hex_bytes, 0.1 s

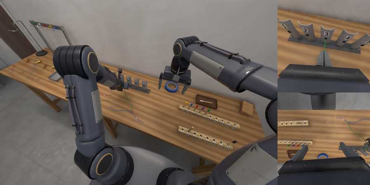R 170 410 364, 0 100 0, -95 0 30, 110. L -109 606 572, 18 77 61, 96 0 -28, 2. Camera 683, 0 77 64, 100 0 0

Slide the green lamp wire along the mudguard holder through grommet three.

80080080080080080000080A7FF80A800800800FEE
